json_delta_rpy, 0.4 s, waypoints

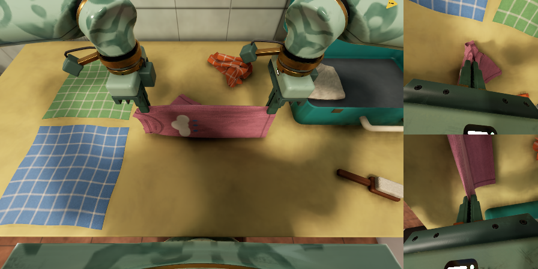R 453 -166 901, 0 -1 -100, 100 1 0, 4. L 456 137 903, 1 -1 -100, 100 -1 1, 4. Base. Head 0 60. Camera 185 0 1239, 50 0 -87, 0 -100 0

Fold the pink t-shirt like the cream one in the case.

{"right": {"position": {"x": -34.8, "y": -0.1, "z": -35.0}, "rotation": {"roll": 0.4, "pitch": 0.1, "yaw": 0.0}, "grip": 0.00}, "left": {"position": {"x": -35.4, "y": 0.1, "z": -35.9}, "rotation": {"roll": 0.0, "pitch": -0.1, "yaw": 0.0}, "grip": 0.00}}
